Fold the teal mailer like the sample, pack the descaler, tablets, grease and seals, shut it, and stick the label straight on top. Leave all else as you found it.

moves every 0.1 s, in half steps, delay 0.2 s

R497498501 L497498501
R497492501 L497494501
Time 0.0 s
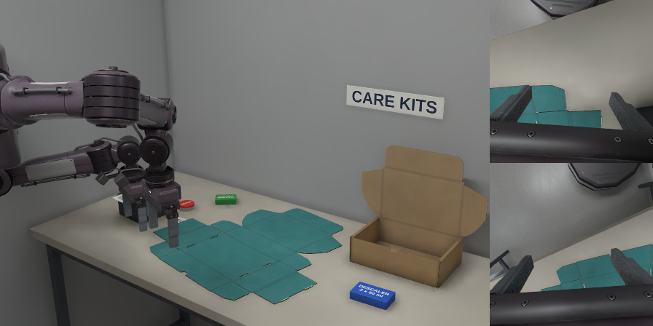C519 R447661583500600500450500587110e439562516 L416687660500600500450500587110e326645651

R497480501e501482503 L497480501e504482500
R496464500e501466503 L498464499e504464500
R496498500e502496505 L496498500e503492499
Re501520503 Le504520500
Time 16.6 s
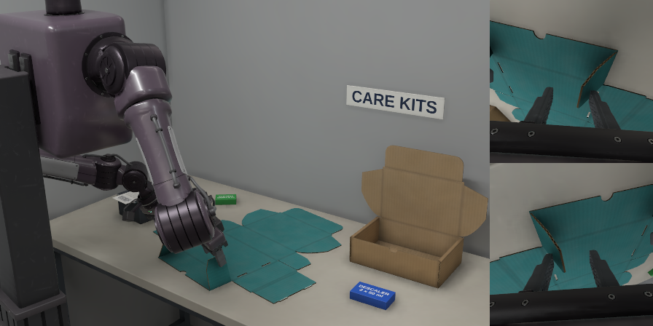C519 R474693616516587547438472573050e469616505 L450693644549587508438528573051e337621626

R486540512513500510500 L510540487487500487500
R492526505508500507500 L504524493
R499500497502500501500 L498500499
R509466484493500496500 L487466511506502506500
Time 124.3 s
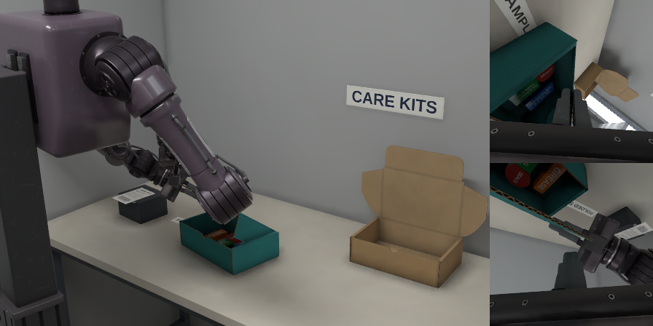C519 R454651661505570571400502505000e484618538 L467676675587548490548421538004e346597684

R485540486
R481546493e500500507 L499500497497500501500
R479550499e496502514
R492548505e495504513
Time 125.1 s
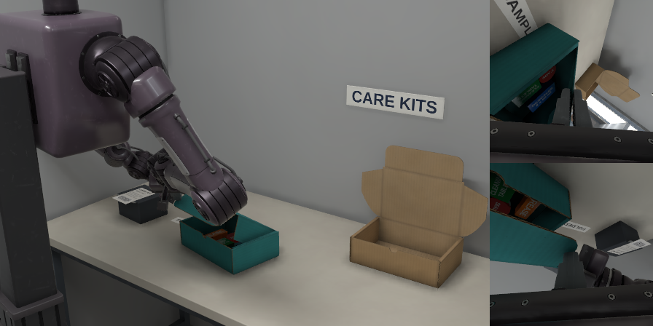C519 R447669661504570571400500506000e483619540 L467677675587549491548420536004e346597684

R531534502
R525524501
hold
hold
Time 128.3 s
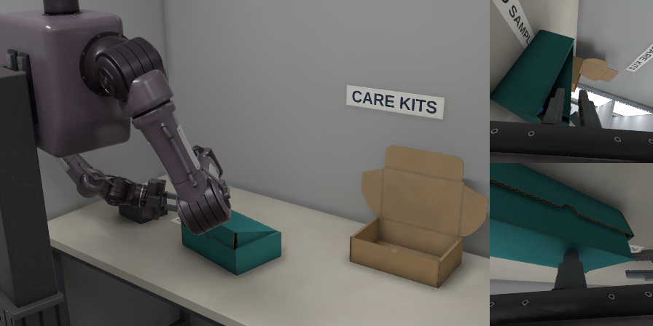C519 R472678652516587547406500533000e475623537 L452680673598522499522404517020e339602675

R499502497 L501498498
R499506497
R498514496
R495516497
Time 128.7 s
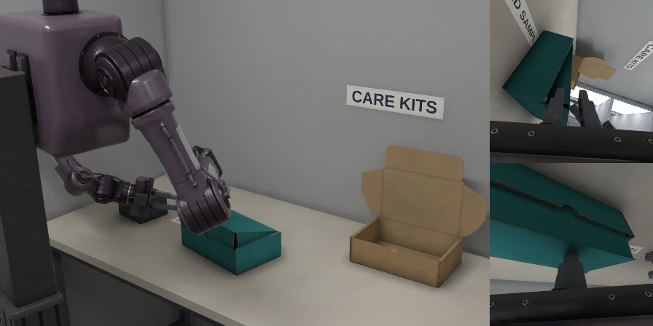C519 R472678652516587547406500533000e475623537 L446678673598522499522404517020e336599676

R493520496
R492522498
R489526498
R491526499
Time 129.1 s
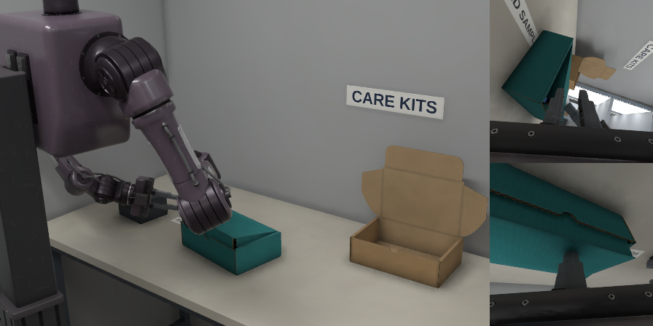C519 R471681652516587547406500533000e476623537 L446678673598521499521404517020e336599676

R494520499
R497516498
R498512496 L499498497
R498508496
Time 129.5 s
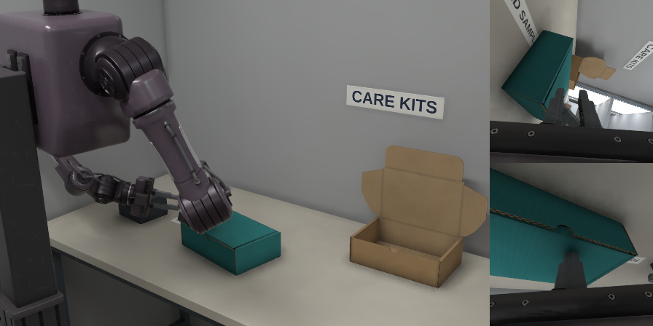C519 R470687652516587547406500533000e476623538 L446678673598521499521404517020e336599676

hold
hold
hold
Le493504491
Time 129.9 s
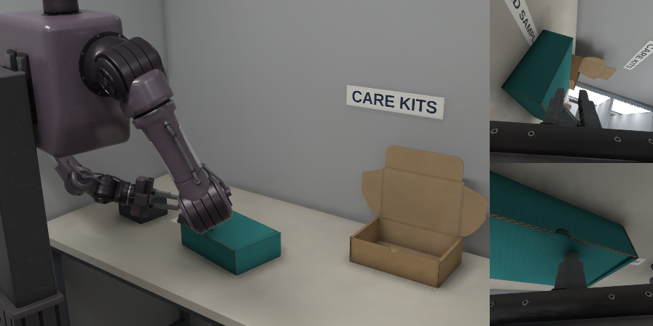C519 R470688652517586548406500533000e476623538 L446678673598522499521404517020e336599676

Le484508479
Le480512472
Le479514469
Le479514465
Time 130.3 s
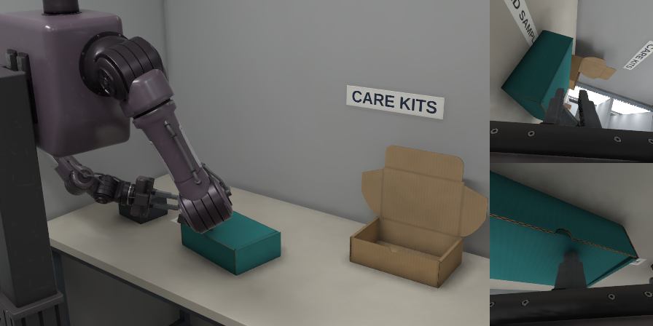C519 R470688652517586548406500533000e476623538 L446678673598522499521404517020e334600674

Le482514464
Le483516462
Le487518460
Le488518458
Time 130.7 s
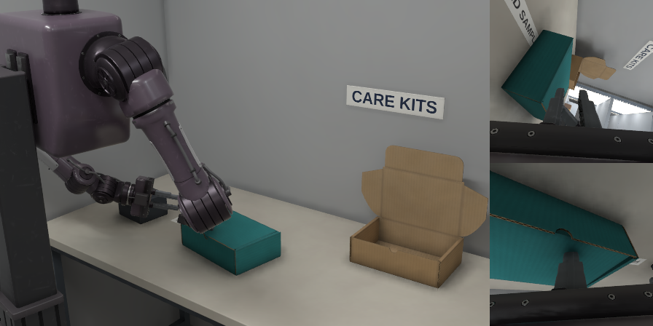C519 R470688652517586548406500533000e476623538 L446678673598522499521404517020e329603666

Le491520455
Le494522455
Le499522455
Le503522455
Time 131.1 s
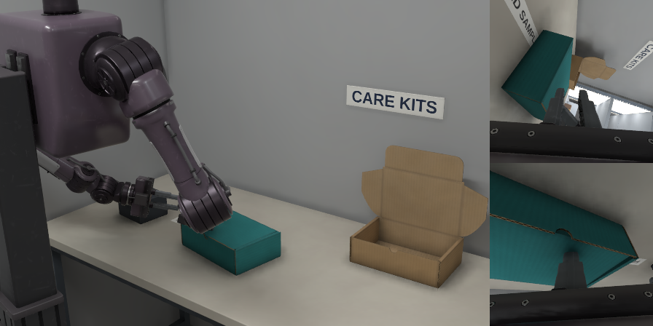C519 R470688652517586548406500533000e476623538 L446678673598521499521404517020e326607656

Le505514468
hold
hold
hold
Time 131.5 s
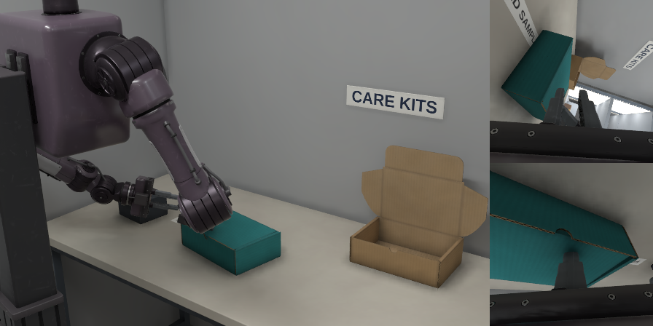C519 R470688652517586548406500533000e476623539 L446678673598521499521404517020e326611647

R502468497 L456502516502492501506
R511432502499498502500 L414506533503482502500
R531422514502490501500 L396506534505478503500
R551436520503482499500 L398504535505478503500
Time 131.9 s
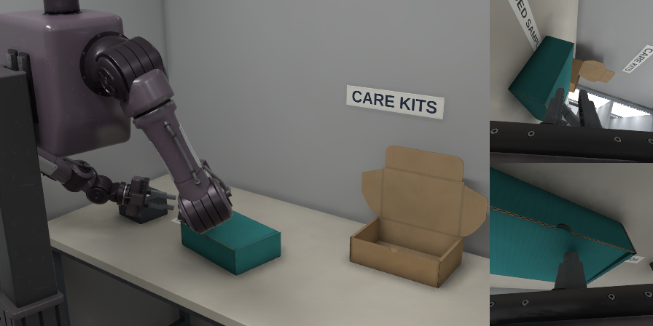C519 R470683652516587547405500533000e476623538 L440679676597523503522404517020e324610646

R568450526505476499500e513496526 L401506539505478503500
R574464532507474500500 L401508539503478502500
R566482539507472500500 L402508537503478502500
R549498538507474500500 L400506536506476501500
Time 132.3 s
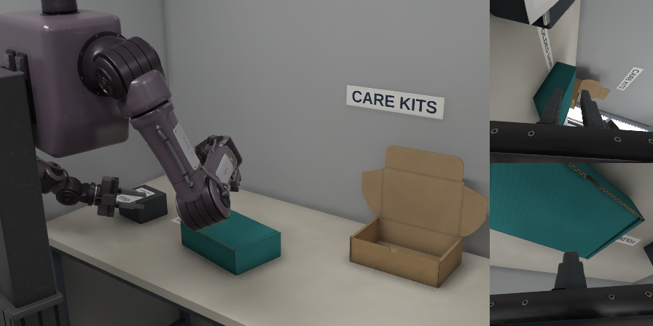C519 R482670658509585552402500518000e475623541 L417680684595524520521404518026e314602640

R528502523504484500500 L397506537506476501500
L401508539505478503500
R499496497501500498500 L419510543503478502500
L444512544503480502500
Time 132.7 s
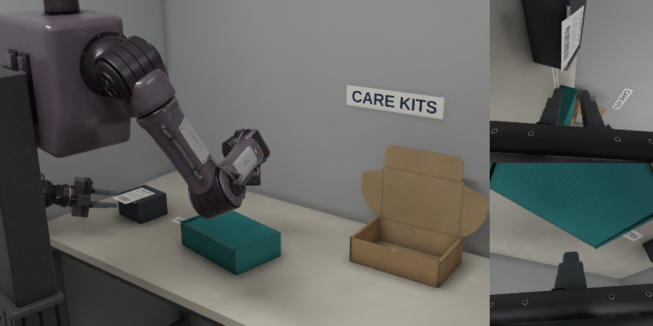C519 R491670665501583556400499503000e481620548 L394682693589525537520404518026e309597632

L474508529503488502500
L494502510502496501500
R499500497
L500498496
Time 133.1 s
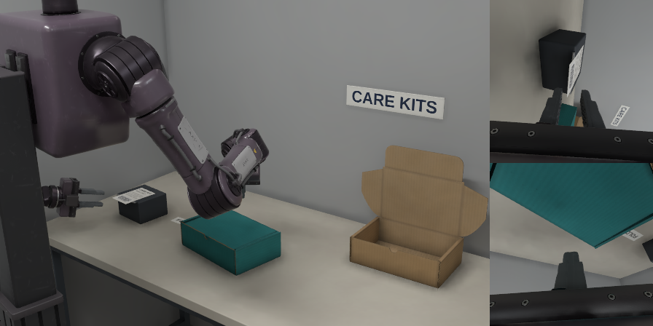C519 R491669665501583556400500503000e481620548 L384684701584525548519403518026e310598629

hold
hold
hold
R502500497 L500498496
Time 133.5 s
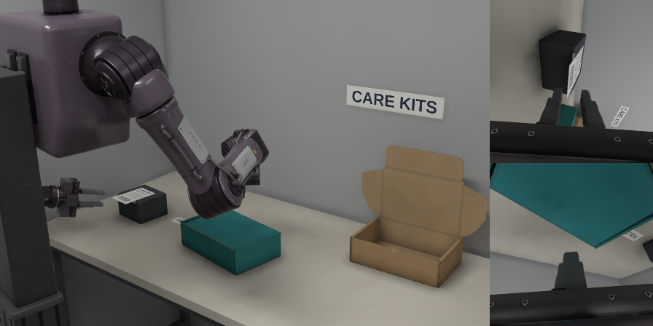C519 R491669664501583556400500503000e481620548 L384684701584525548519403518026e310598628

hold
hold
hold
L531508518501498498500e520526505
L559518537
